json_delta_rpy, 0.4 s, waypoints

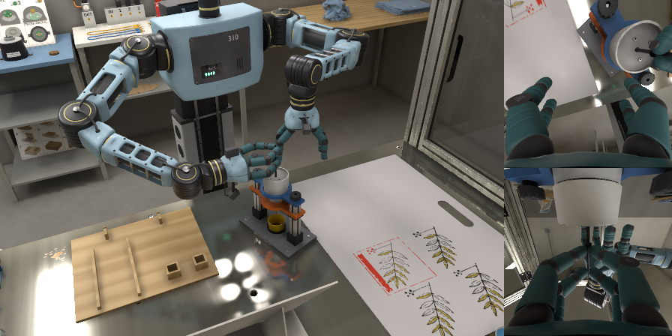R 504 -61 253, 9 100 1, -100 9 -1, 0, tips 19 -8 131, 19 8 131, -19 9 131, -19 -8 131. L 485 34 219, 0 0 -100, -47 -88 0, 100, tips 18 58 131, 19 -58 131, -19 -57 131, -19 58 131. Base. Camera 1208 -498 794, -72 39 -57, 49 87 -4

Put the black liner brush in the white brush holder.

{"right": {"position": {"x": 0.5, "y": -0.4, "z": -26.4}, "rotation": {"roll": -0.5, "pitch": 0.7, "yaw": -0.2}, "thumb": {"thumb_x": 0.0, "thumb_y": 4.7, "thumb_z": -2.0}, "index": {"index_x": 0.0, "index_y": -7.9, "index_z": -2.7}, "middle": {"middle_x": 0.0, "middle_y": -7.3, "middle_z": -3.1}, "ring": {"ring_x": 0.0, "ring_y": 7.7, "ring_z": -3.5}}, "left": {"position": {"x": -0.1, "y": -0.3, "z": 0.0}, "thumb": {"thumb_x": 0.0, "thumb_y": 0.2, "thumb_z": 0.0}, "index": {"index_x": 0.0, "index_y": -0.3, "index_z": -0.1}, "middle": {"middle_x": 0.0, "middle_y": -0.4, "middle_z": -0.1}, "ring": {"ring_x": 0.0, "ring_y": 0.4, "ring_z": -0.1}}, "base": {"forward": -0.2, "left": 0.0, "turn_left": 0.0}}
